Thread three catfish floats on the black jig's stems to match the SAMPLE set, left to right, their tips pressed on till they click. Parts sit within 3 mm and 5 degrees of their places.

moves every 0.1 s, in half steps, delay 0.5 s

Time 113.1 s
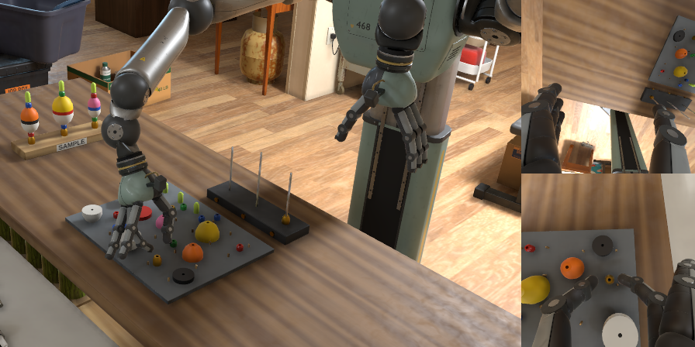C528 R461696541536587466431500427028t500476645i523599632m500522647r477599632e470602628 L562628521500600500418500557126t500576645i523426647m500426647r477426647e633537536

R503524503
R503522503
R503514503
R503508503
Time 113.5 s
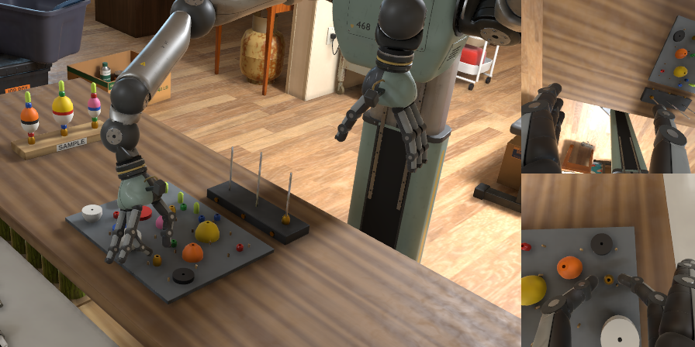C528 R461699541536587466432500427028t500476645i523599632m500522647r477599632e471604627 L562628521500600500418500557126t500576645i523426647m500426647r477426647e633537536

hold
hold
Rt500503500i500504497m500498500r500504497
Rt500506500m500494500
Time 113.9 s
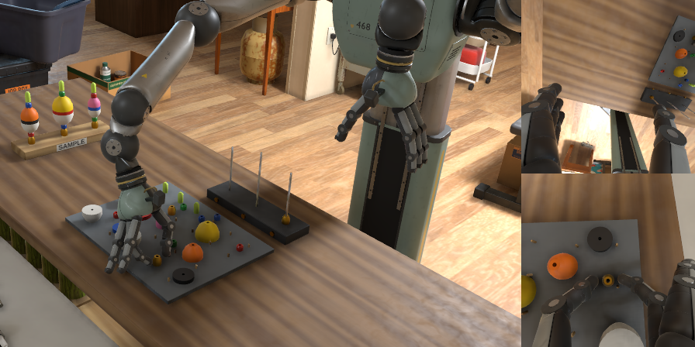C528 R461705540536587466431500427028t500476645i523599632m500522647r477599632e474608624 L562628521500600500418500557126t500576645i523426647m500426647r477426647e633537536

hold
Rt500506500m500494500
Rt500506500m500494500
Rt500506500m500494500
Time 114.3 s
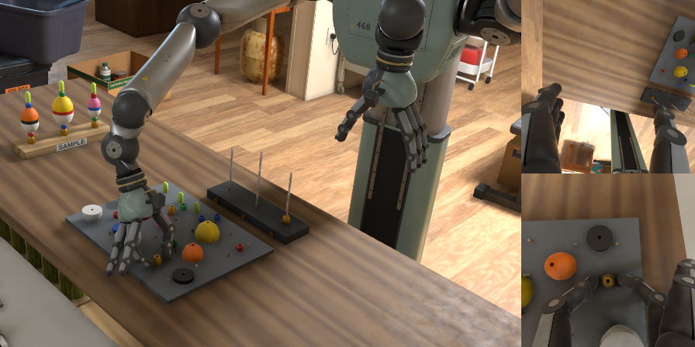C528 R461705541536587466431500427028t500476645i523599632m500522647r477599632e475609624 L562628521500600500418500557126t500576645i523426647m500426647r477426647e633537536

Rt500503499m500497499
Rt500505497i500497503m500492496r500497503
Ri500494505r500494505
Rt500507498i500494505m500490497r500494505
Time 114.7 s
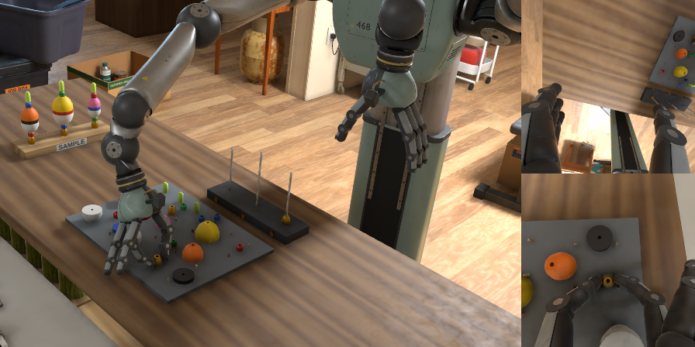C528 R461705541536587466431500427016t500482645i523602629m500516647r477602629e475609624 L562628521500600500418500557126t500576645i523426647m500426647r477426647e633537536

Ri500494504m500491497r500494504
Ri500494504r500494504
Ri500493505m500491497r500493505
hold
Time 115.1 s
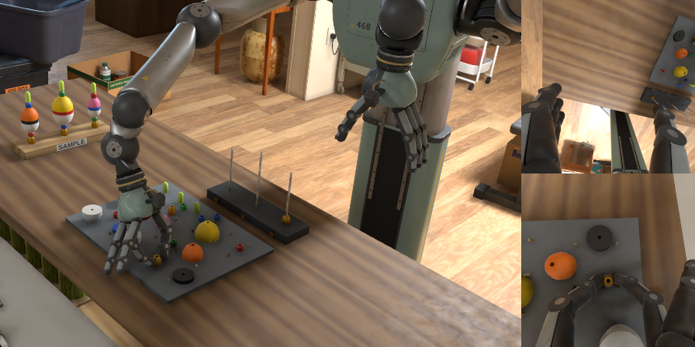C528 R461705541536587466431500427014t500483646i523602629m500515647r477602629e475609624 L562628521500600500418500557126t500576645i523426647m500426647r477426647e633537536

R503492503i500494504r500494504
R503484503
R503466503
R506450507
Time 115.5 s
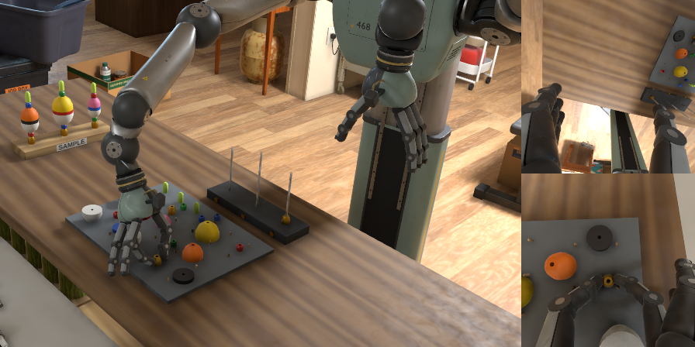C528 R461705541536587466431500427013t500484646i523594636m500515647r477594636e475609624 L562628521500600500418500557126t500576645i523426647m500426647r477426647e633537536

R511430515500494500500
R519418527500488500500e466446536
R531414542501480498500e466442542
R543416556501474498500e469444546
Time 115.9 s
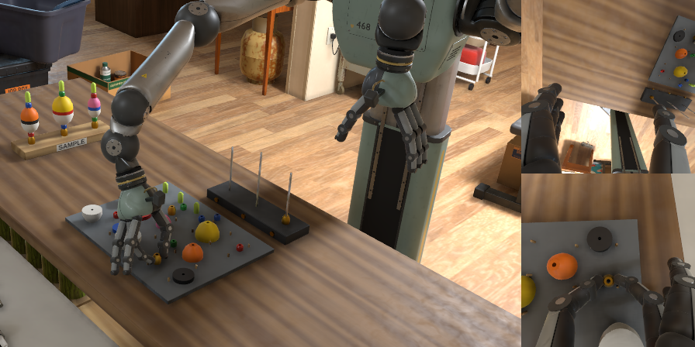C528 R461703541536587466431500427013t500484646i523588640m500515647r477588640e474608625 L562628521500600500418500557126t500576645i523426647m500426647r477426647e633537536

R548420564501468498500e475448542
R550422565501464498500e482450534
R553428568501462498500e487450532
R556432571501462498500
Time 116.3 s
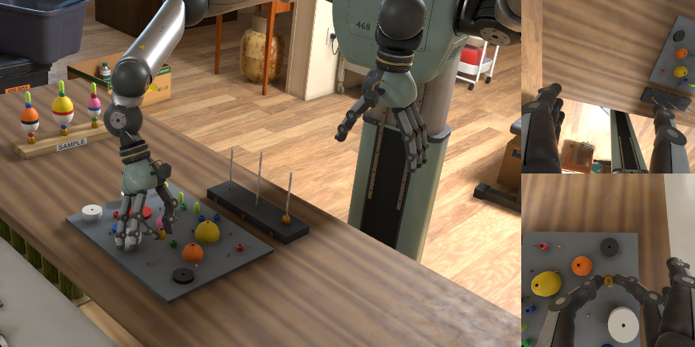C528 R464688544538587468436500423013t500484646i523587641m500515647r477587641e466599632 L562628521500600500418500557126t500576645i523426647m500426647r477426647e633537536

R558442577503462499500
R563456581503464499500
R568472585501468498500
R569488587501472498500
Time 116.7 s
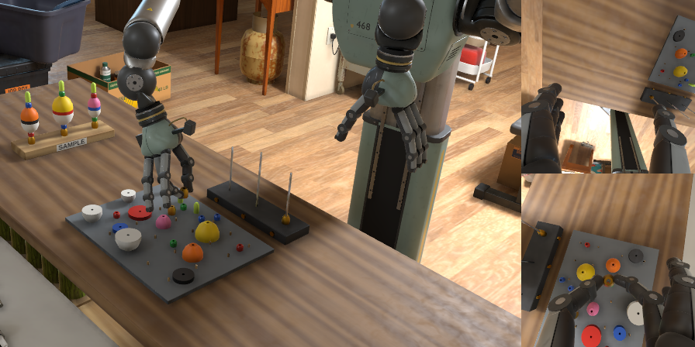C528 R474671558545587478456500410013t500484646i523587641m500515647r477587641e460587644 L562628521500600500418500557126t500576645i523426647m500426647r477426647e633537536

R565496586501480498500e492496548
R560496577501488498500
R551498566
R540498552
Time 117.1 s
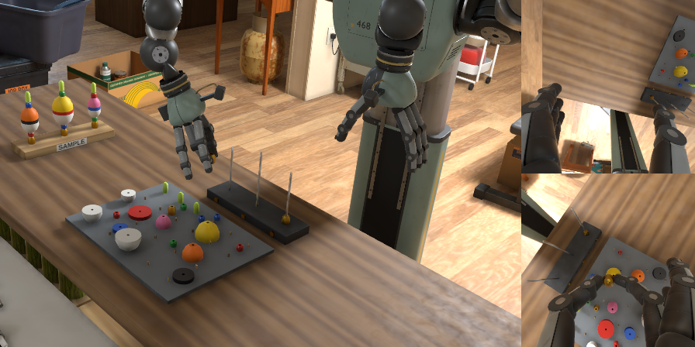C528 R486660575549587490481500402013t500484646i523587641m500515647r477587641e457578654 L562628521500600500418500557126t500576645i523426647m500426647r477426647e633537536

R528498537
R519498523
hold
hold
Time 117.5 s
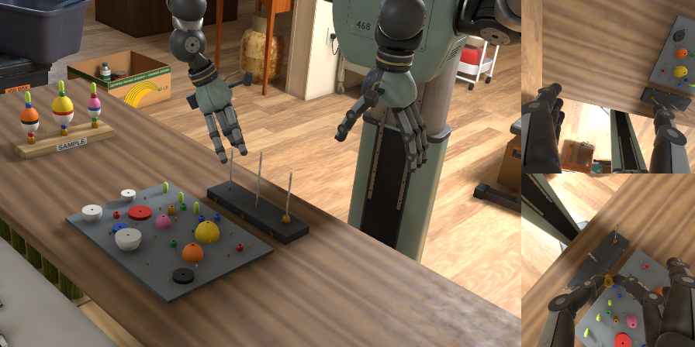C528 R500660593550587497494500400013t500484646i523587641m500515647r477587641e454578666 L562628521500600500418500557126t500576645i523426647m500426647r477426647e633537536

R502498501
hold
R506500502
R519504501
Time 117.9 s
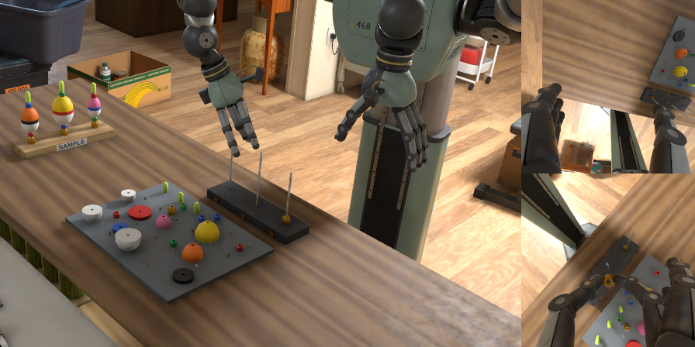C528 R505660600550587497494500400013t500484646i523587641m500515647r477587641e454579673 L562628521500600500418500557126t500576645i523426647m500426647r477426647e633537536

R532510500
R537520500
R532526500
R521524502
R508516501
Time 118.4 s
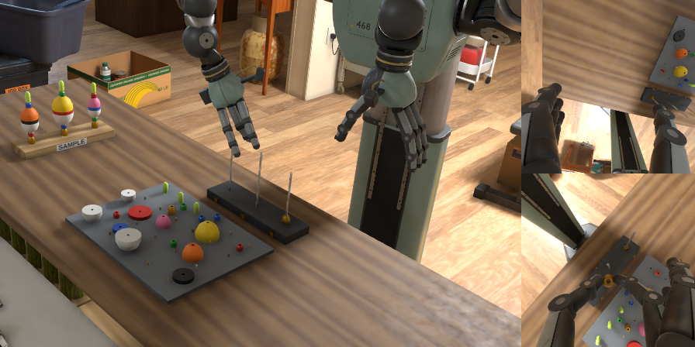C528 R505660600550586497494500400013t500484646i523587641m500515647r477587641e454579673 L562628521500600500418500557126t500576645i523426647m500426647r477426647e633537536

R501514503
R501514503
R503518503
R504526501e500506489
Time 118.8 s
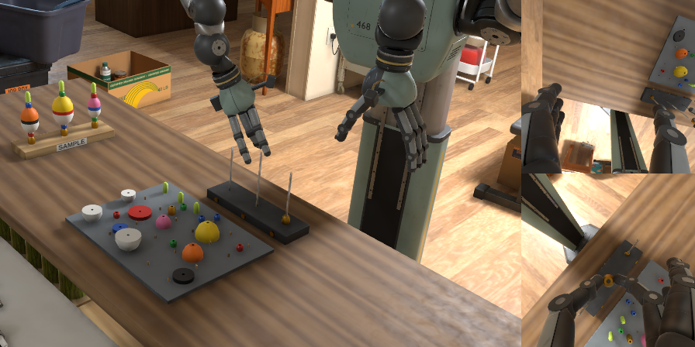C528 R511664599550587498494500400013t500484646i523587641m500515647r477587641e454582670 L562628521500600500418500557126t500576645i523426647m500426647r477426647e633537536

R504540501
R503552503
R503564503
R503574503
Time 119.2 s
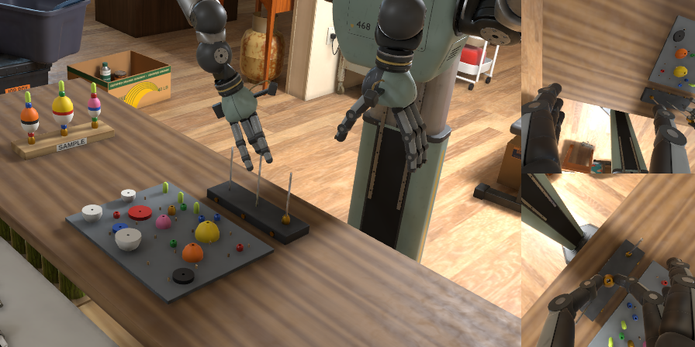C528 R512668599550587498494500400013t500484646i523587641m500515647r477587641e454584669 L562628521500600500418500557126t500576645i523426647m500426647r477426647e633537536

R504576501
R504576501e506534479
R503566503e506530479
R503550503e505522487
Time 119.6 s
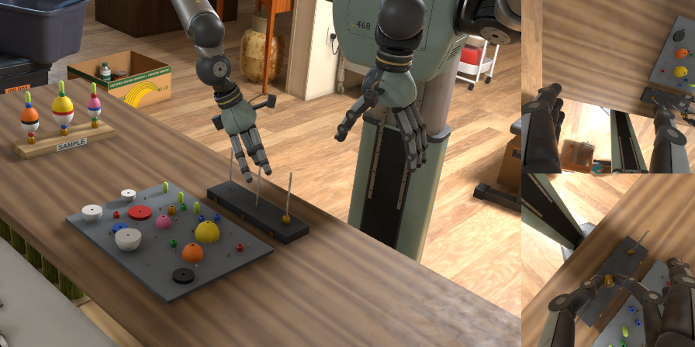C528 R512675599550587498494500400013t500484646i523587641m500515647r477587641e454587667 L562628521500600500418500557126t500576645i523426647m500426647r477426647e633537536

R504534501
R504520501
R503508503
R503502503
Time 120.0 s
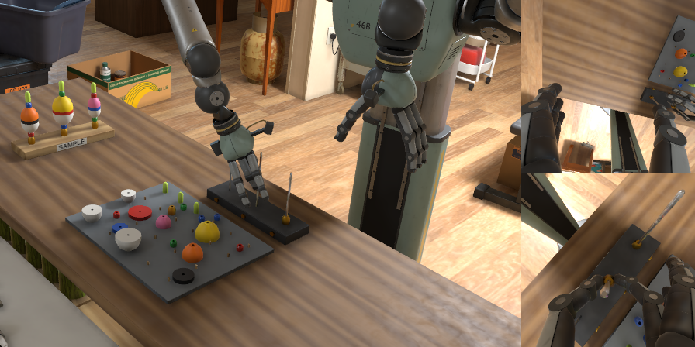C528 R512693599550586498495500400013t500485646i523587641m500515647r477587641e455595664 L562628521500600500418500557126t500576645i523426647m500426647r477426647e633537536

hold
hold
Rt500504499m500493498
Rt500501499m500498499
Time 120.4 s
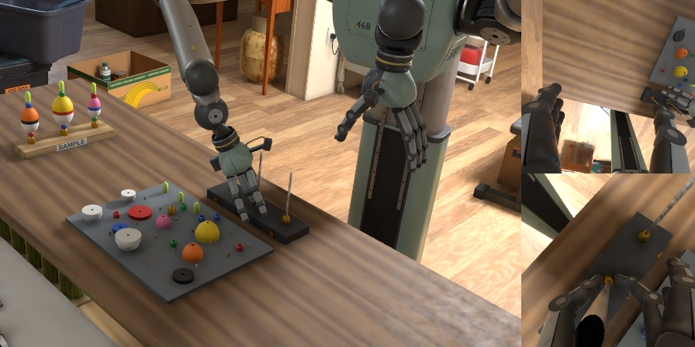C528 R512701599550587497495500400013t500485646i523587641m500515647r477587641e456599661 L562628521500600500418500557126t500576645i523426647m500426647r477426647e633537536

Rt500499500m500501500
hold
Rt500499500
Rt500498500m500501500
Rt500496500m500503500
Rt500493499i500505497m500506499r500505497
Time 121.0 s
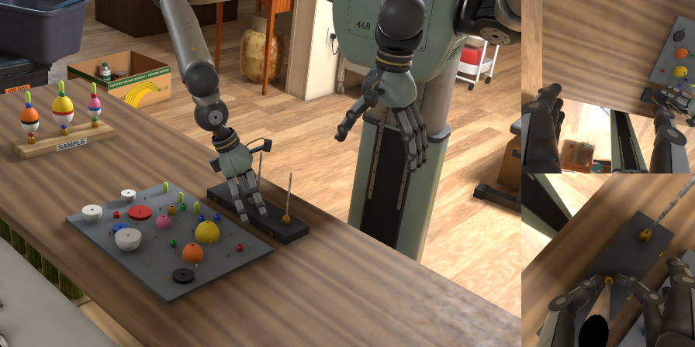C528 R512702599550587497494500400014t500484646i523587641m500516647r477587641e456599661 L562628521500600500418500557126t500576645i523426647m500426647r477426647e633537536

Ri500510493m500504499r500510493
Rt500496499i500512491m500501499r500512491
R502496501t500499500i500510492r500510492
R502486501i500507495m500499500r500507495
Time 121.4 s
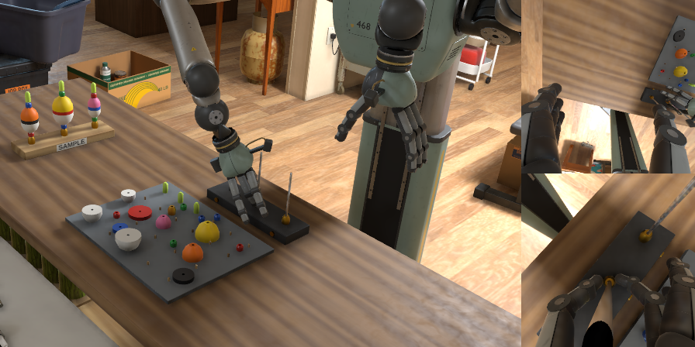C528 R512702600550587497495500400017t500483646i523587641m500518648r477587641e456599661 L562628521500600500418500557126t500576645i523426647m500426647r477426647e633537536

R502472501i500504497r500504497
R502452501i500502498r500502498
R502434501i500501499
R502414501
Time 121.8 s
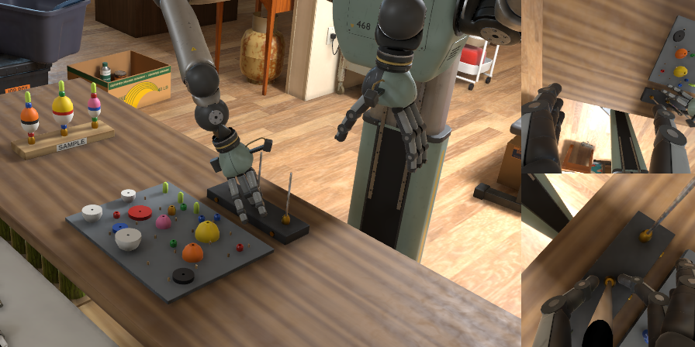C528 R512702600550587497495500400027t500477645i523597634m500522647r477597634e456599661 L562628521500600500418500557126t500576645i523426647m500426647r477426647e633537536

R500400500e494450515
R496392499500500500500e493446517
R487396499e496452520
R457418494t500501500m500499500e500462515
